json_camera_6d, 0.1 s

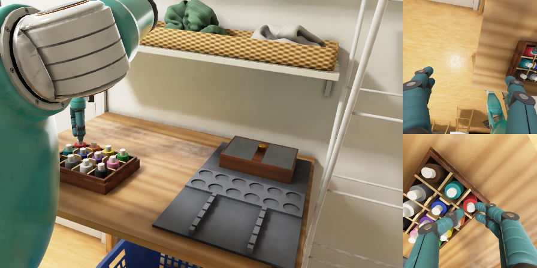R -372 -1 1005, -9 91 41, -41 -41 82, 19, tips 0 -19 145, 12 17 147, -12 17 147. L -602 -141 976, -9 92 38, 96 18 -22, 126, tips 0 75 145, 12 -74 147, -12 -74 147. Base. Camera 498, 8 -92 -38
{"right": {"position": [-0.372, -0.001, 1.005], "rotation": [-0.909, 0.089, -0.406, -0.405, -0.410, 0.817], "gripper": 0.019, "thumb": [0.000, -0.019, 0.145], "index": [0.012, 0.017, 0.147], "middle": [-0.012, 0.017, 0.147]}, "left": {"position": [-0.602, -0.141, 0.976], "rotation": [0.273, -0.346, 0.897, 0.958, 0.181, -0.222], "gripper": 0.126, "thumb": [0.000, 0.075, 0.145], "index": [0.012, -0.074, 0.147], "middle": [-0.012, -0.074, 0.147]}, "base": [0.000, 0.000, 0.000]}

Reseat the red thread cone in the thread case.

{"right": {"position": [-0.373, 0.011, 1.010], "rotation": [-0.909, 0.089, -0.406, -0.405, -0.410, 0.817], "gripper": 0.019, "thumb": [0.000, -0.019, 0.145], "index": [0.012, 0.017, 0.147], "middle": [-0.012, 0.018, 0.147]}, "left": {"position": [-0.602, -0.142, 0.975], "rotation": [0.273, -0.347, 0.897, 0.958, 0.180, -0.222], "gripper": 0.126, "thumb": [0.000, 0.075, 0.145], "index": [0.012, -0.074, 0.147], "middle": [-0.012, -0.074, 0.147]}, "base": [0.000, 0.000, 0.000]}
